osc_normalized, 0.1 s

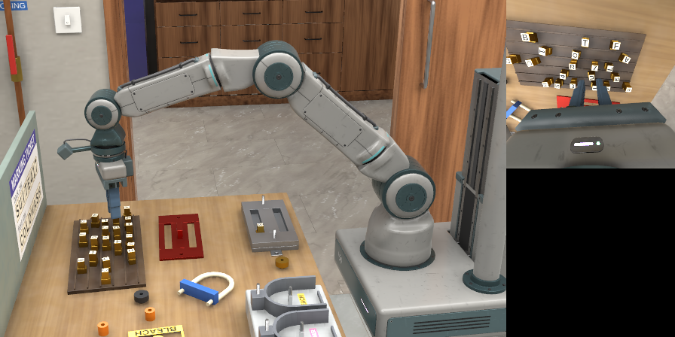R 676 -54 80, -1 0 -100, 22 -98 0, 21. Base. Camera 578 1313 737, -13 -91 -39, -99 14 0

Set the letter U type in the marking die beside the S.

[0.013, -0.003, -0.015, 0.000, 0.006, -0.004, 0.62, 0.000, 0.000, 0.000]
